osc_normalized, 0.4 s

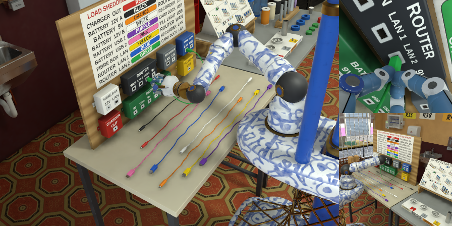R 603 123 182, 97 -18 -17, -5 -81 58, 0, tips 0 -9 147, -1 2 144, -9 8 147. Base. Camera -273 1089 975, 52 -61 -60, -80 -60 -8

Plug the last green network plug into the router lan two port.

[-0.041, 0.002, 0.001, 0.000, 0.000, 0.000, 0.91, 0.000, -0.100, 0.021, 0.108, 0.060, 0.027, -0.085, 0.050, 0.023, 0.003, 0.000, -0.001]
